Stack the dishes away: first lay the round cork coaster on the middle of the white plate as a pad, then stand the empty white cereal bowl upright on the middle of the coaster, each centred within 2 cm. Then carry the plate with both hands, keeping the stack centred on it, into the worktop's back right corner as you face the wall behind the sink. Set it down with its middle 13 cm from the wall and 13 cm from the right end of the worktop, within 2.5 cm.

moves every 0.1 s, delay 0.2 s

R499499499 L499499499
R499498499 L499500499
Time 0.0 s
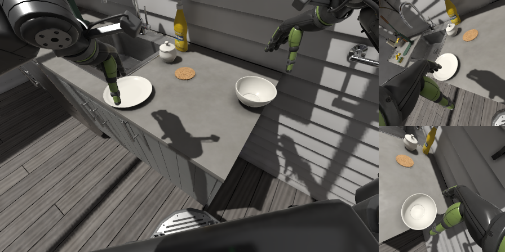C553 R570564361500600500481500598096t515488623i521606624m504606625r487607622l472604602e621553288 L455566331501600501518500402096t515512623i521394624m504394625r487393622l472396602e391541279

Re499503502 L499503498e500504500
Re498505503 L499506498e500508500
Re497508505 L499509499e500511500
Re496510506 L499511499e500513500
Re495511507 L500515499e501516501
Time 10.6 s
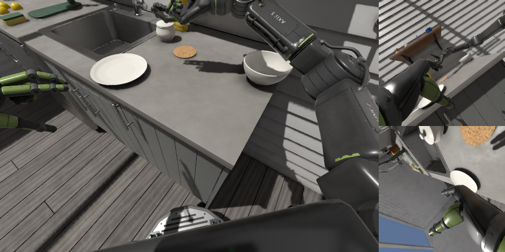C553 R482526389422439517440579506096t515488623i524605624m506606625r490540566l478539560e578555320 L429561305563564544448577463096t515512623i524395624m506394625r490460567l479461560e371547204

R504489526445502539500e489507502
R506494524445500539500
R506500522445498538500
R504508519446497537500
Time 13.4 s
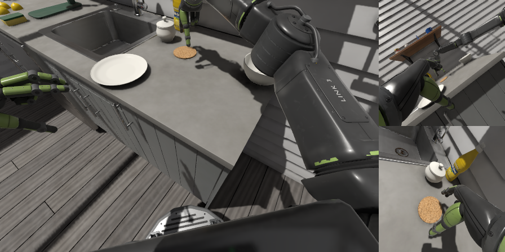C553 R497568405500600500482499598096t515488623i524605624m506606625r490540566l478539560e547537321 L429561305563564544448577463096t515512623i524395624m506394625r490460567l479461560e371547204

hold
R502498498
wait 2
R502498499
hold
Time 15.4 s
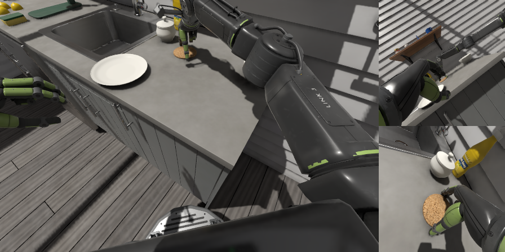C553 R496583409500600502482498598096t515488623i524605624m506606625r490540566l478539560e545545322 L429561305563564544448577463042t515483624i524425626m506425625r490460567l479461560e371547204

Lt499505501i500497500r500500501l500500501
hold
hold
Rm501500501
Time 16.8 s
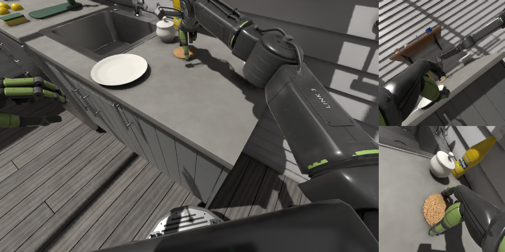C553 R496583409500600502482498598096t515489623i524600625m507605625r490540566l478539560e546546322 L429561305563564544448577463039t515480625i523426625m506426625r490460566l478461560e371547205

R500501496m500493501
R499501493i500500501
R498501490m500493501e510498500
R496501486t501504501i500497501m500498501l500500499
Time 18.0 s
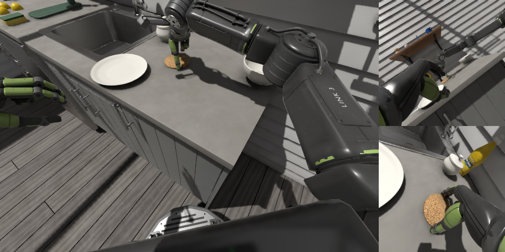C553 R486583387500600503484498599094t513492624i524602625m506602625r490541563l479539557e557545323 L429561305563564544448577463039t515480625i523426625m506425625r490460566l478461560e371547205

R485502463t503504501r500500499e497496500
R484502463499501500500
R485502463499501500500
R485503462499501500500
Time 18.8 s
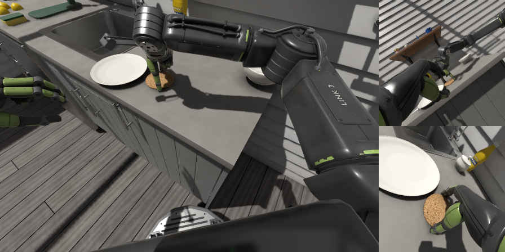C553 R473583357500600502488498599094t514492624i523602625m506602625r490541562l479539557e553543323 L429561305563564544448577463039t515480625i523426625m506425625r490460566l478461560e371547205

R485503464499501500500e482495498
R486503466
R488503470
R490503474499501500500
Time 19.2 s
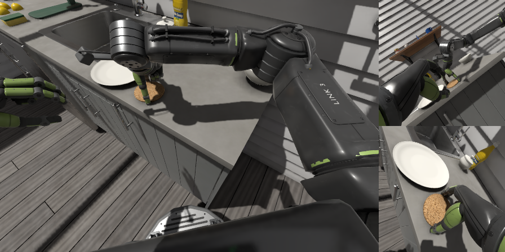C553 R466583342500600502490498599094t514493624i523602625m506602625r490541562l479539557e547541322 L429561305563564544448577463039t515480625i523426625m506425625r490460566l478461560e371547205

R493503480
R495503486
R498503491t499504501i500496501m501496500
R499502493
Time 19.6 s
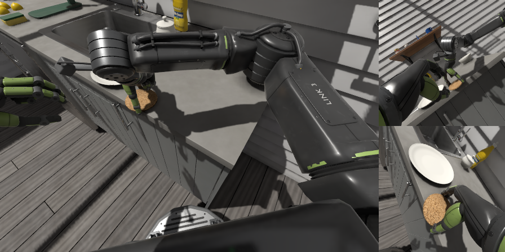C553 R463583334500600502492498600095t515492624i523602625m506603625r490541562l479539557e542541322 L429561305563564544448577463039t515480625i523426625m506425625r490460566l478461560e371547205

hold
R500502497
Ri500496501
hold
R500502497
R499502496
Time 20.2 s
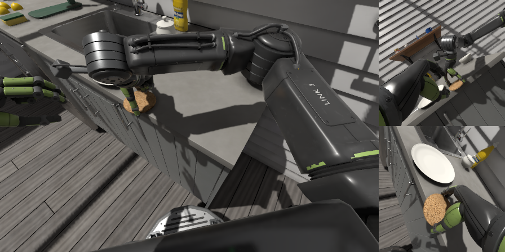C553 R463583333500600502492498600095t514493624i524602625m506603625r490541562l479539557e541541321 L430561305563564544448577463039t515480625i523426625m506425625r490460566l478461560e371547205

R498502494
R498502494
R498502494
hold
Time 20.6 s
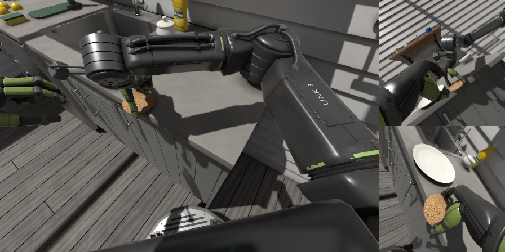C553 R462583332500600502491498600095t514493624i524602625m506603624r490541562l479539557e540541321 L429561305563564544448577463039t515480625i523426625m506425625r490460566l478461560e371547205

R500502497
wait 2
Rt501502500i500498500m500498500
Rt499500500i500499500m500499500
Rt500498500i500502500m500502500
Rt500496499i500504499m500504500
Rt500496499i500504499m500505500
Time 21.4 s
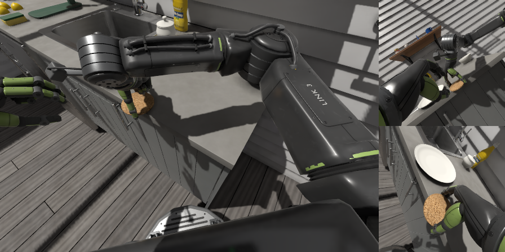C553 R461583331500600502491498600096t513491624i524604625m506604624r490541562l479539557e540541321 L429561305563564544448577463039t515480625i523426625m506425625r490460566l478461560e371547205

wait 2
Rm501503500
Rm501503501
hold
R501500500
R501499500
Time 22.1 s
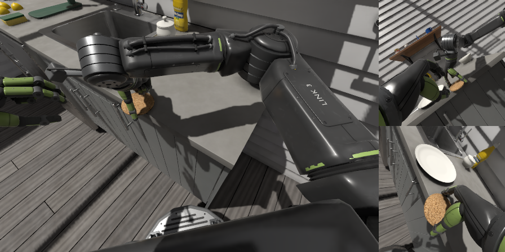C553 R461583331500600502491498600096t513487623i524606624m506609625r490541562l479539557e540541321 L430561305563564544448577463039t515480625i523426625m506425625r490460566l478461560e371547205

R502494500e500492499
R503488500e501481497
R507481500500499500500t501500500i500501500m500498500r500500502l500500501e505479497
R512476500501499500500m500497500l500500502e510483498
R520475501502499501500t502500500i500499500
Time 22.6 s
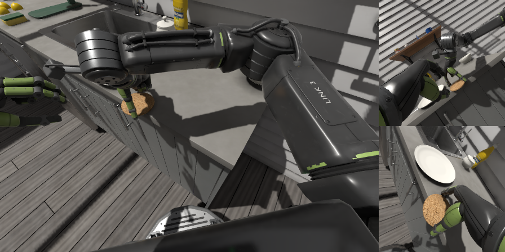C553 R462580331500600501491499600096t513487623i524606624m506610625r490541562l479539557e541535320 L430561305563564544448577463039t515480625i523426625m506425625r490460566l478461560e371547205

R530479502504497502500i500499500r500500502l500500502
R541484503506496502500
R548488503508495502500
R551491503508495502500r500499501e557498495
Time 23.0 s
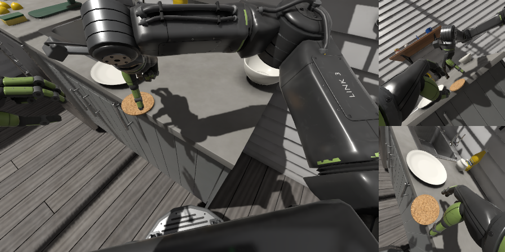C553 R472571332498600506487494599096t515487623i524605624m506607625r490541565l478539559e555531321 L430561305563564544448577463039t515480625i523426625m506425625r490460566l478461560e371547205

R552493503508495503500l501500500
R553493502508494503500
R553492502509494502500
R553492503509495502500
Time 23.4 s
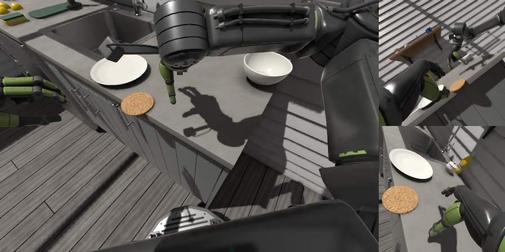C553 R494567334493598519480480596096t515487623i524605624m506607625r490540566l479539559e582532316 L429561305563564544448577463039t515480625i523426625m506425625r490460566l478461560e371547205

R552493503508495502500
R553493503508494502500
R553493504508494503500
R554493504508495503500
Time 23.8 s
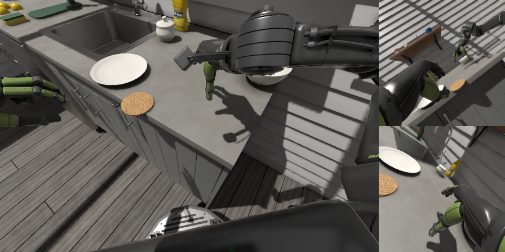C553 R516564336487594531473467590096t515487623i524606624m506607625r490540566l479539559e609540301 L429561305563564544448577463039t515480625i523426625m506425625r490460566l478461560e371547205

R554493504509495503500
R553493504509495503500
R553493504508494503500
R553493504508494503500
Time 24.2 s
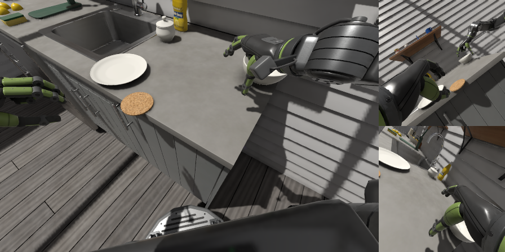C553 R539561339480589542467454583096t515487623i524606624m506607625r490540566l479539559e630548271 L429561305563564544448577463039t515480625i523426625m506425625r490460566l478461560e370547205

R553494504508494503500
R549494504508495502500e502507447
R544493504508496502500e499507462
R535495504507496502500
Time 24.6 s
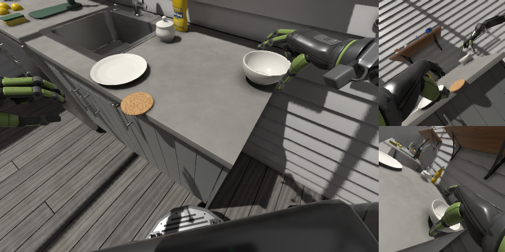C553 R562558341472582550463443573096t515487623i524606624m506607625r490540566l479539559e634551243 L429561305563564544447577463039t515480625i523426625m506425625r490460566l478461560e370547205

R523497503504497501500
R512499502502499500500
R504499502
hold
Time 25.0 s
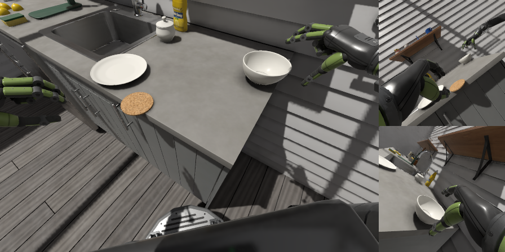C553 R575555342468577556461436566096t515487623i524606624m506607625r490540566l479539559e634553235 L429561305563564544447577463039t515480625i523426625m506425625r490460566l478461560e370547205

hold
R500500500
hold
hold
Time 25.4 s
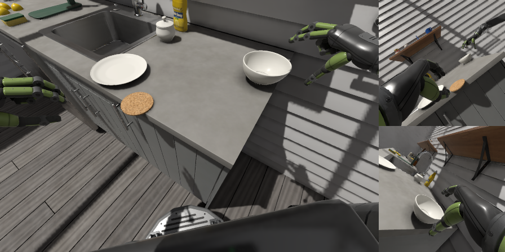C553 R576555342468576556461436566096t515487623i524606624m506607625r490540566l479539559e634553235 L429561305563564544447577463039t515480625i523426625m506425625r490460566l478461560e370547205

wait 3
L501501502
L504504504
L510508508
L515514512
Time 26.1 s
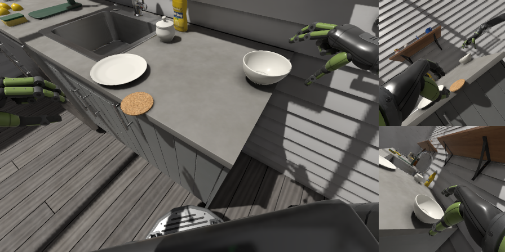C553 R576555342468576556461436566096t515487623i524606624m506607625r490540566l479539559e634553235 L430562306563564544447577463039t515480625i523426625m506425625r490460566l478461560e370548206

L520518515500499500500
L523521517
L524522517
L522522516
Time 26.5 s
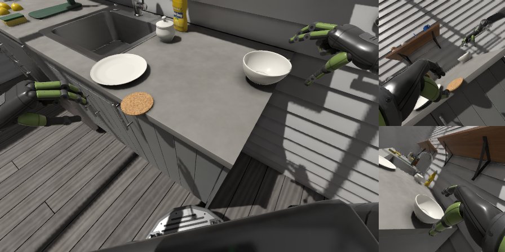C553 R576555342468576556461436566096t515487623i524606624m506607625r490540566l479539559e634553235 L438569312562564545448577463039t515480625i523426625m506425625r490460566l478461560e368552215

L518520514
L513518511
L509516508
L505513505
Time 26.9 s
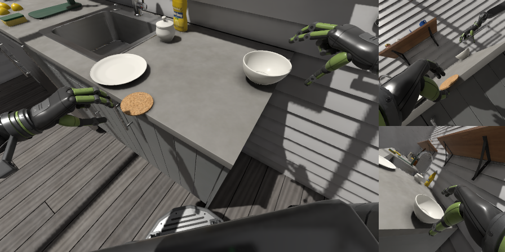C553 R576555342468576556461436566096t515487623i524606624m506607625r490540566l479539559e634553235 L447578318562564545448577463039t515480625i523426625m506425625r490460566l478461560e368557224

L502510503
L501506502
L500503501
hold
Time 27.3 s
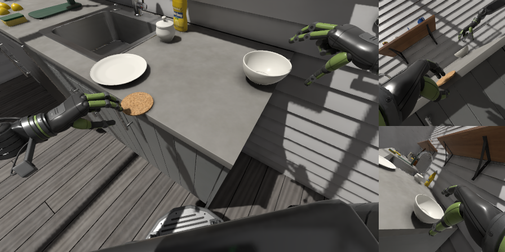C553 R576555342468576556461436566096t515487623i524606624m506607625r490540566l479539559e634553235 L448583319562564545448577463039t515480625i523426625m506425625r490460566l478461560e368560227

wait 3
R499500501
R498500502 L499500501
hold
hold
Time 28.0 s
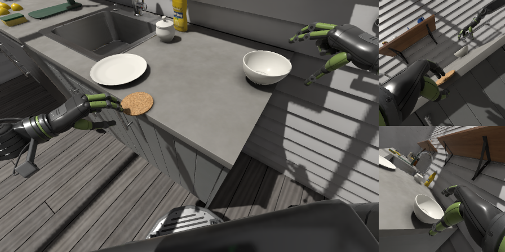C553 R575555343468576556461436566096t515487623i524606624m506607625r490540566l479539559e634553235 L448583320562564545448577463039t515480625i523426625m506425625r490460566l478461560e368560227

R499500500
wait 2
Rr500500501
Ri499500500m499499500r500497509l500499504
Ri498500500r498510538l501499523
Ri497500500m498499500r496541554l497520545
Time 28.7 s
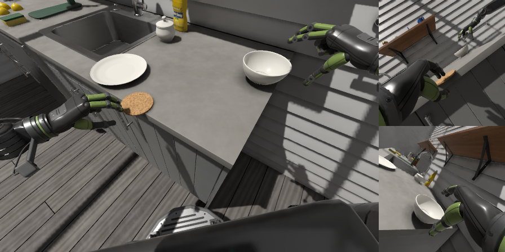C553 R575556343468576556461436566096t515487623i524606624m506607625r490540566l479539559e634553235 L448583320562564545448577463039t515480625i523426625m506425625r490460566l478461560e368560227

Rr497560545l491554542
Ri499500500r499553520l491560522
Rr501533501l496544500
Rr501515498l500521493
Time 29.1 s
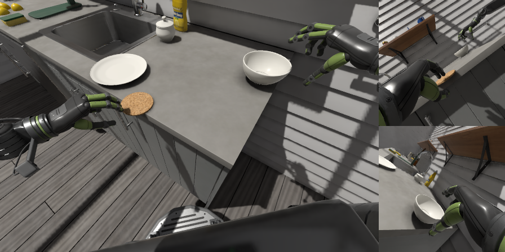C553 R575556343468576556461436566096t515487623i521606624m504606625r487584623l474571609e634553235 L448583320562564545448577463039t515480625i523426625m506425625r490460566l478461560e368560227

Rr500508498
Rt500512501i500485501m500488500r500490499l501491504 Lt500497500
Rt500517501i500483501m500487500r500489500l501493504 L501500502t501492499i500502500m500502500r500500499l500500499
Rt500516501m500487500r500489500l501492504 L504500505t500498500i501500500m501500500r499500500l501500500
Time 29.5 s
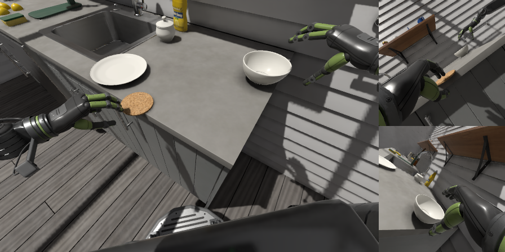C553 R575556343468576556461436566096t515488623i521605624m504606625r488606622l472603603e634553235 L448583320562564545448577463039t515480625i523426625m506425625r490460566l478461560e368560227

Rt500513500i500488500m500487500r500488500l500489502 L506499508t500495499i500502500m500502500r500500499l501500499
Rt500514500i500487500m500487500r500489500l500488502 L508499510t500501500i500503500m500503500r500500501l501500500
Rt500507500i500494500m500488500r500489500l500492501 L509500511t500498500i500501500m500501500r501500500
Rt500505500i500495500m500495500r500495500l500495500 L509500511t500494499i500503500m500503499r500500498l500500499
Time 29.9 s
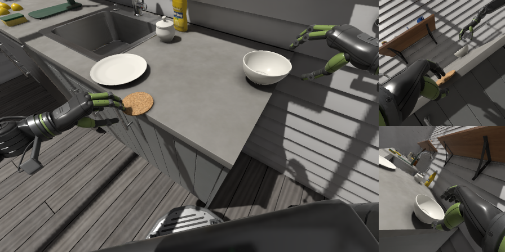C553 R575556343468576556461436566064t515507624i521585625m504588625r488589622l473588609e634553235 L450583322562564545448577463033t515475624i524427625m506427625r490460566l479461559e369562231

Rt500503500m500496500r500495500l500496500 L509499511t500499500i500501500m500501500r499500500l500500501
Rt500502500m500501500r500495500l500497500 L507500509t500503500m500502500r499500500
Rt500502500m500497500r500497500 L505500506r500500501l500500501
Rt500502500i500498500m500499500r500498500 L502499504
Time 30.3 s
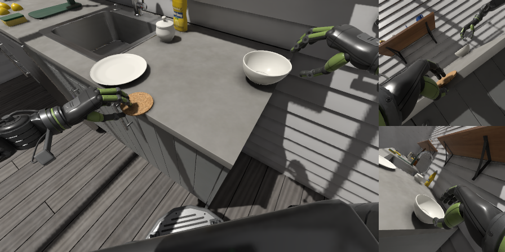C553 R575556343468576556461436566049t515515624i521578625m504579625r488581622l473580609e634553235 L454583327562564545448577463027t515472624i524430625m506429625r490460565l479461559e370563237

Rt500501500i500499500m500498500 L500499502
Rt500503500i500498500
Rt499500500i500501500
hold
